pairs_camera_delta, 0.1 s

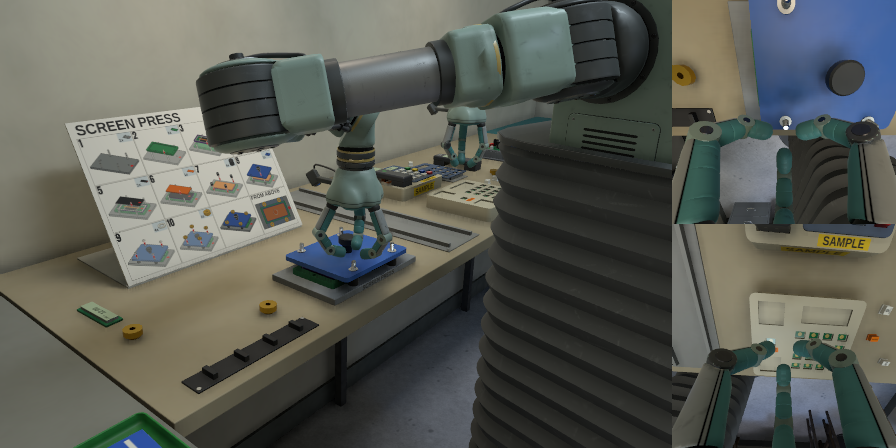R 305 -154 1347, -1 94 34, 92 -13 38, 25, tips 0 -20 147, 18 10 147, -18 10 146. L 30 50 923, -1 94 34, 19 -33 92, 29, tips 0 23 132, 19 -11 133, -19 -11 133. Base. Camera 1229, 0 -94 -34

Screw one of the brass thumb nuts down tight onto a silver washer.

R: position x=+0 y=+0 z=+0 grip=+1 thumb thumb_x=+0 thumb_y=+1 thumb_z=+0 index index_x=+0 index_y=-1 index_z=+0 middle middle_x=+0 middle_y=+0 middle_z=+0 | L: position x=+0 y=-28 z=-11 rotation rx=-0.1 ry=+0.0 rz=+0.0 grip=-1 thumb thumb_x=+0 thumb_y=+0 thumb_z=+0 index index_x=+0 index_y=+0 index_z=+0 middle middle_x=+0 middle_y=+0 middle_z=+0 | base forward=+0 left=+0 turn_left=+0.0
